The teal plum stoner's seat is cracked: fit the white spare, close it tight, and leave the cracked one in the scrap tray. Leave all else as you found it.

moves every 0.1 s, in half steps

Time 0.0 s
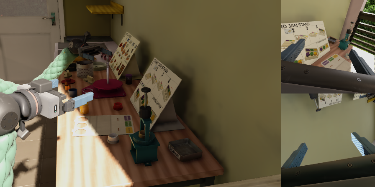C522 R461568421549507587414491550110e404685362 L454592605575507434434504425110e323673662

R497496500 L497496500
Le494486510
Le476462532
Le465444544
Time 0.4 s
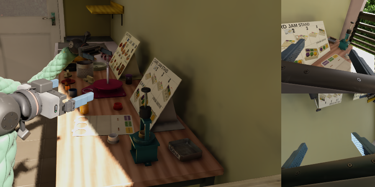C522 R461568421549507587414491550110e404685362 L454592605575507434434504425110e320669666

Le465438544
Le468434541
Le469438537
Le474440531
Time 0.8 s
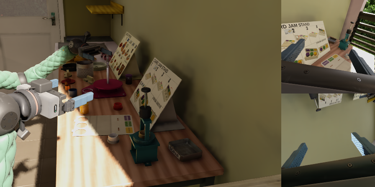C522 R461568421549507587414491550110e404685362 L454592605575507434434504425110e312655675

Le477440528
Le479442524
R496498502 Le481444523
Le483448520
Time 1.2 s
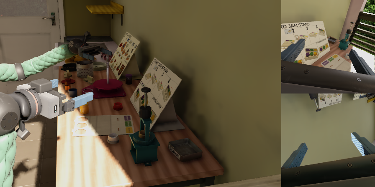C522 R461568421549507587414491550110e404685362 L454592605575507434434504425110e306642681

Le486450517
Le488450514
Le490452512
Le496466507
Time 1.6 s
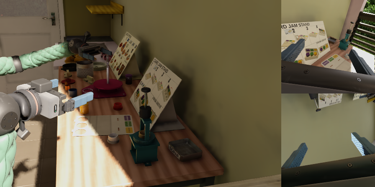C522 R461568421549507587414491550110e404685362 L454592605575507434434504425110e302630685

hold
hold
hold
R502498507499502507500 L502500494502498501500
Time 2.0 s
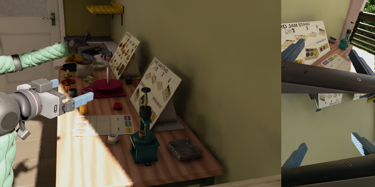C522 R461568421549507587414490550110e404685362 L454592605575507434434504425110e301628685

R507500514500504516500 L507504485503498505500
R518504525500508531500 L517508467507496511500
R527508536500510547497 L526512454507492516500
R534508547501514561500 L533516442509490521500e562434495
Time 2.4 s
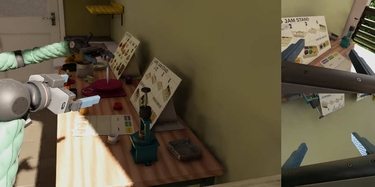C522 R466570427550521584423468555110e403677355 L459595597577517438437501422110e306621685

R537510555500518568495 L540522434512490523500
R539512556500522571500 L542522431513488524500
R539512556500524568500 L541522433513488524500
R534508552499526560500e510364445 L535518440512490523500
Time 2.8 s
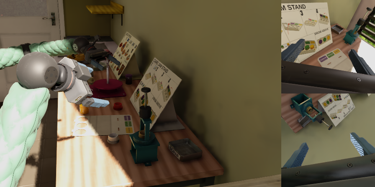C522 R475573439546546576458436565105e405652340 L468600583576536447443498418110e322609682

R529506546497526553500e504362451 L530516446510490519500
R523504538497524544500e503370463 L526512454507492516500
R518502528497522534497 L519510461507494514500
R513502522499518526500e517446499 L513508472507496511500
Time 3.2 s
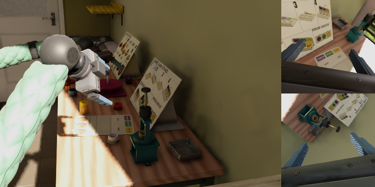C522 R481575447542561567490430571105e405626331 L474604574574548453448497415110e336603677

R510502519499516523500e542488528 L511508475505496510500
R512502520499514523500e559514547 L514506478504496508500
R515500523498516524500e572526563 L515504473505494510500
R518504531495524530500e586526581 L520510464507494514500
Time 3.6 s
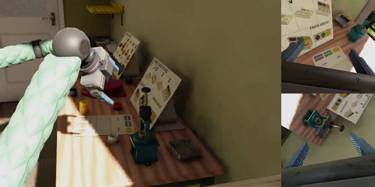C522 R484576451538569561511431571102e415625339 L478606568572555458451496413110e344600674

R523504538496530536500e588512585 L524514453508492515500
R528506544494538542497e587496586 L530516446510492519500
R531506547490546543500e588484595 L532516441510490522500
R533506551488552545500 L534518435512488523500
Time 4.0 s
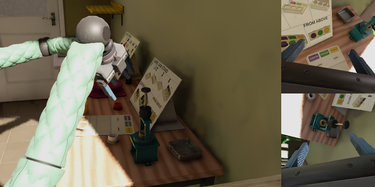C522 R491578460530583546552445565102e433624356 L485610556565568467458496409110e359594664

R534506552487554544500 L535520433512488523500
R534508552485554542500e561458580 L534522435512490523500e587466422
R534510552483560538500e545432559 L535520433513490524500
R534510550482562534496e535416548 L533520436512490523500
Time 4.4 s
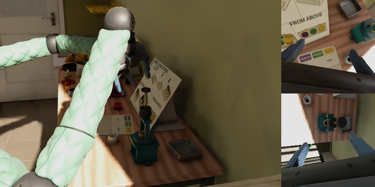C522 R500581471518595526588473539095e446614373 L494615541554581478465498406110e377586648

R531512544480556527500e526416540 L525518448510490519500e545498449
R528512544479554524500e522412539 L521516460508492515500e532506462
R525508542482552521500e517410538 L516506469507494511500e545494444
R523510538483548520500e513418540 L509504476506496508500
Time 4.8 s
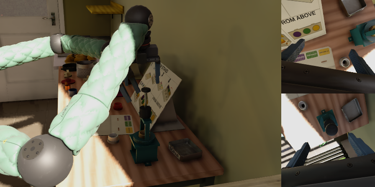C522 R506584480506600506600494503095e450594380 L498619533546587485471499404110e387583636

R518508528486536514500e512438539 L503500487503498505500
R511502517491524508500e510462532 L500500497
R504498511497512503500e506484518
hold
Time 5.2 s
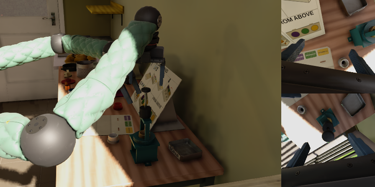C522 R509585483500600500599500488095e451584385 L499619532545588486471500404110e389582633

R497498500500500500500
hold
hold
R496496502
L496496502
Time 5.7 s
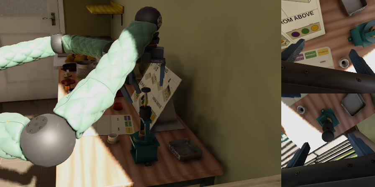C522 R509586483500600500599500488095e451583385 L499619532545588486471500404110e389582633

R493492502 L495494503
R493492502
L496494502
R496496502
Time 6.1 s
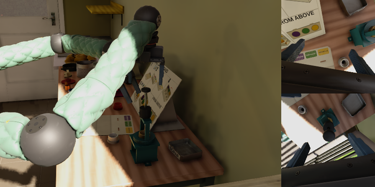C522 R508585484500600500599500488095e451583385 L498619532545588486471500404110e389582633

hold
R496496502500500500494
R497504503
R499516502500500500484e500502500
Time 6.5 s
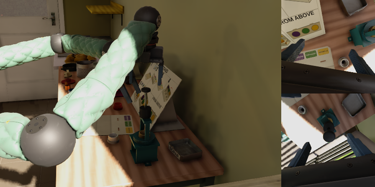C522 R508586484500600500599500488078e451583385 L498619532545588486471500404110e389582633

R499536502e493494489
R500554503500502500487e489486483
R499566504500506500500e490484487
R499572502500510500493e493494489
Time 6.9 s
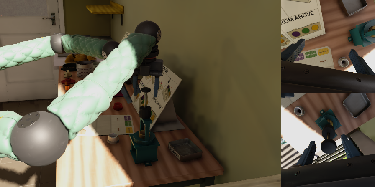C522 R509599484500600500599500485055e448580380 L498619532545588486471500404110e389582633

R499568502501510498500e498508493
R499556502501508498500e503522497
R497534500500506500500
R496520502
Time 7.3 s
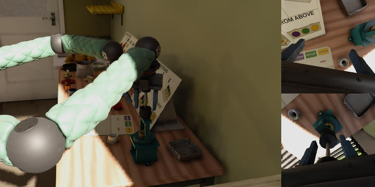C522 R509610484500600500598500480055e447582377 L498619532545588486471500404110e389582633

R496506502
hold
R497496500500500500460
R497496500500500500460
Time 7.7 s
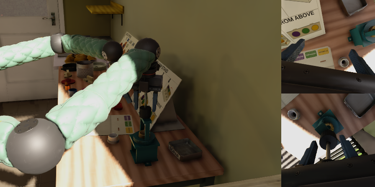C522 R509611484500600500598500480055e447583377 L498619532545588486471500404110e389582633

R499496502500500500460
R497496503500500500460
R496496502500500500490
R496496502500500500490
R496496502500500500490
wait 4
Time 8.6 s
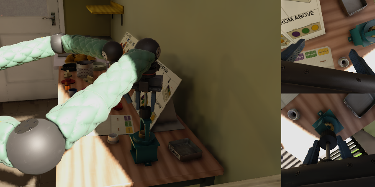C522 R509611484500600500598500480042e447583377 L498619532545588486471500404110e389582633

R497496503500478500500
R496496502500454500500
R496496502500426500500
R496496502500404500500
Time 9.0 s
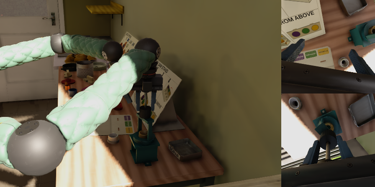C522 R509611484500600500598500517042e447584377 L498619532545588486471500404110e389582633

R496494502500394500500e508508512
R496494502500390500500
R496494502500390500500
R496494502500394500500e508512512
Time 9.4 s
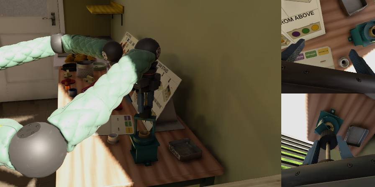C522 R509611484500600500556500583042e448585378 L498619532545588486471500404110e389582633

R496494502500392500500
R496494502500394500500
R496494502500394500500e507506511
R496494502500394500500
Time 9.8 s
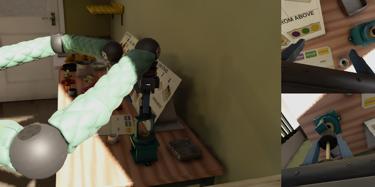C522 R509611484500600500482500598042e448586378 L498619532545588486471500404110e389582633

R496494502500392500500
R496494502500392500500
R496494502500392500500
R496494502500390500500e507508511
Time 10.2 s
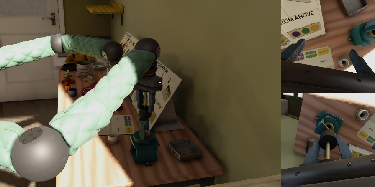C522 R509611484500600500417500556042e448588378 L498619532545588486471500404110e389582633

R496494502500394500500
R496494502500392500500
R496494502500394500500
R496494502500392500500e507506511
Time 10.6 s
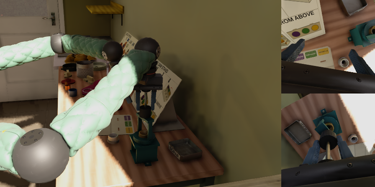C522 R509611484500600500402500481042e449589378 L498619532545588486471500404110e389582633

R496494502500392500500
R496494502500392500500
R496494502500392500500
R496494502500392500500e507508511
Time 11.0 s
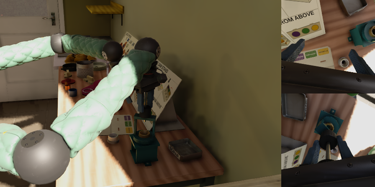C522 R509611484500600500445500416042e449590379 L498619532545588486471500404110e389582633

R496494502500392500500
R496494502500392500500
R496494502500392500500
R496494502500394500500e505504510
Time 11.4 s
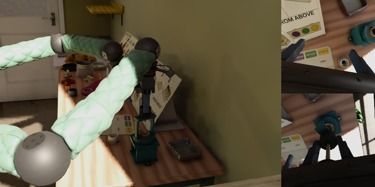C522 R509610484500600500521500402042e449591379 L498619532545588486471500404110e389582633

R496494502500400500500
R496494502500410500500
R496494502500426500500
R496494502500448500500
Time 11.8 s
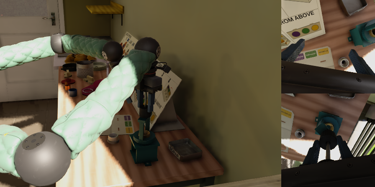C522 R509610484500600500573500431042e449592379 L498619532545588486471500404110e389582633

R496494502500468500500
R496496502500484500510
R496496502500494500509
hold
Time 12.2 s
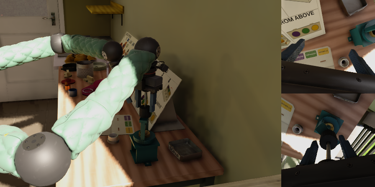C522 R509610484500600500580500440052e449592379 L498619532545588486471500404110e389582633

hold
R499496502500504500500
R499494502500522500500
R497492500500546500500
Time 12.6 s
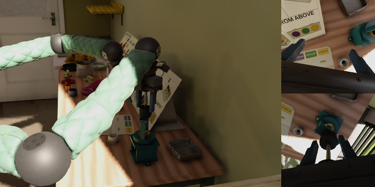C522 R509610484500600500573500431051e449592379 L498619532545588486471500404110e389582633

R497494500500572500500e505498510
R496496502500592500500
R496496502500600500500
R497498500500606500500
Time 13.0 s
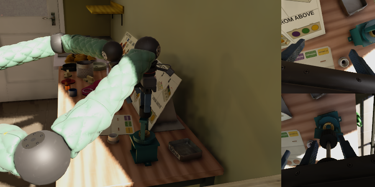C522 R509610484500600500514500401051e449591379 L498619532545588486471500404110e389582633

R499496502500606500500e504496508
R497496500500608500500
R497494500500608500500
R497496500500606500500
